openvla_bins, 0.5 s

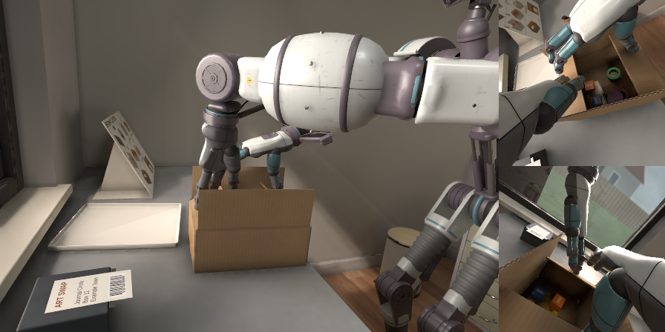R -9 57 758, -34 92 18, -91 -28 -32, 119, tips 21 -39 137, 30 150 140, 6 151 141. L -43 85 599, 15 97 -17, 47 -22 -86, 37, tips 73 -128 92, 39 -181 113, 6 -190 126. Base. Camera 1177, 7 -97 -25

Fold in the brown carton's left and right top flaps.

127 161 136 139 141 84 255 128 128 128 128 128 128 128 128 128 130 134 130 128 128 128 77 128 128 128 128 129 131 128 128 128 128 128 128
